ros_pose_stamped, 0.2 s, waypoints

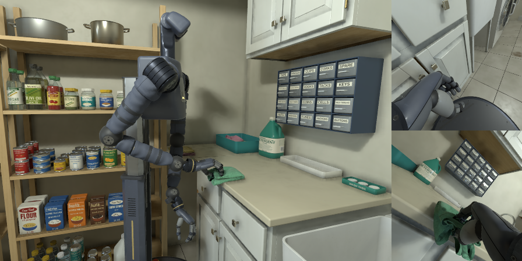R 296 -2 919, 62 24 -74, 69 27 67, 6, tips 16 42 122, 21 62 125, 4 64 124, -13 60 122, -28 62 109. L 139 -68 612, -13 -35 -93, -98 18 7, 25, tips 15 -27 124, 21 -67 125, 4 -67 125, -12 -67 122, -28 -69 109. Base. Camera 288 -1078 1286, -9 99 -13, 100 10 1
right_pose: {position: {x: 0.2963, y: -0.0020, z: 0.9191}, orientation: {x: 0.528, y: 0.770, z: 0.295, w: 0.203}}
right_gripper: {position: 0.0062}
right_thumb: {thumb_x: 0.0156, thumb_y: 0.0419, thumb_z: 0.1218}
right_index: {index_x: 0.0209, index_y: 0.0618, index_z: 0.1250}
right_middle: {middle_x: 0.0037, middle_y: 0.0643, middle_z: 0.1244}
right_ring: {ring_x: -0.0130, ring_y: 0.0604, ring_z: 0.1219}
right_little: {little_x: -0.0276, little_y: 0.0618, little_z: 0.1090}
left_pose: {position: {x: 0.1392, y: -0.0679, z: 0.6122}, orientation: {x: 0.634, y: -0.750, z: 0.091, w: 0.166}}
left_gripper: {position: 0.0245}
left_thumb: {thumb_x: 0.0152, thumb_y: -0.0272, thumb_z: 0.1242}
left_index: {index_x: 0.0214, index_y: -0.0667, index_z: 0.1254}
left_middle: {middle_x: 0.0039, middle_y: -0.0667, middle_z: 0.1250}
left_ring: {ring_x: -0.0122, ring_y: -0.0669, ring_z: 0.1215}
left_little: {little_x: -0.0275, little_y: -0.0691, little_z: 0.1093}
base: {forward: 0.0000, left: 0.0000, turn_left: 0.000}

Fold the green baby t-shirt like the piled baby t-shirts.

right_pose: {position: {x: 0.2983, y: -0.0010, z: 0.9250}, orientation: {x: 0.530, y: 0.771, z: 0.293, w: 0.199}}
right_gripper: {position: 0.0000}
right_thumb: {thumb_x: 0.0159, thumb_y: 0.0480, thumb_z: 0.1196}
right_index: {index_x: 0.0207, index_y: 0.0552, index_z: 0.1231}
right_middle: {middle_x: 0.0038, middle_y: 0.0633, middle_z: 0.1244}
right_ring: {ring_x: -0.0130, ring_y: 0.0596, ring_z: 0.1217}
right_little: {little_x: -0.0276, little_y: 0.0615, little_z: 0.1090}
left_pose: {position: {x: 0.1395, y: -0.0683, z: 0.6122}, orientation: {x: 0.634, y: -0.750, z: 0.091, w: 0.166}}
left_gripper: {position: 0.0246}
left_thumb: {thumb_x: 0.0155, thumb_y: -0.0275, thumb_z: 0.1245}
left_index: {index_x: 0.0214, index_y: -0.0659, index_z: 0.1259}
left_middle: {middle_x: 0.0038, middle_y: -0.0671, middle_z: 0.1253}
left_ring: {ring_x: -0.0122, ring_y: -0.0670, ring_z: 0.1215}
left_little: {little_x: -0.0276, little_y: -0.0689, little_z: 0.1098}
